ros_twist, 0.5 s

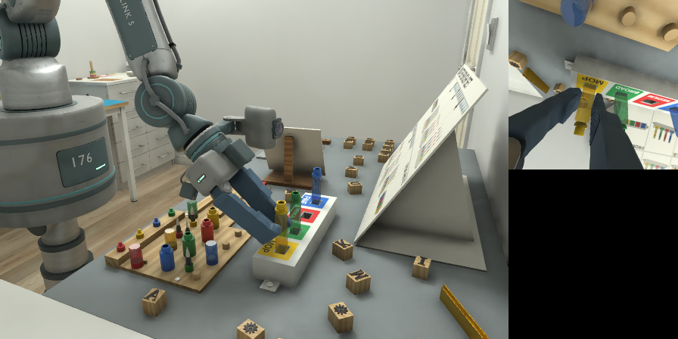R 735 -155 70, 72 3 -70, -1 100 3, 21. Base. Camera 915 -613 336, -40 85 -34, 91 42 -2

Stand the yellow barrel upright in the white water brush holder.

twist: {linear: {x: 0.000, y: 0.000, z: -0.019}, angular: {x: 0.00, y: 0.00, z: 0.00}}
gripper: {position: 0.015}
cmd_vel: {linear: {x: 0.000, y: 0.000}, angular: {z: 0.000}}
